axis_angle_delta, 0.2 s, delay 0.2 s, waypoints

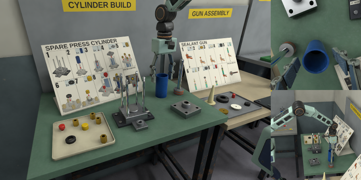R 613 3 100, 0 0 -100, 0 100 0, 84. Base. Camera -9 458 400, 80 -40 -44, -45 -89 -1

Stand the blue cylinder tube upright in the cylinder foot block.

position: 0.0 -0.1 0.0; rotation: -0.19 -0.69 -0.70 0.3; gripper: 4.8
base: 0.0 0.0 0.0
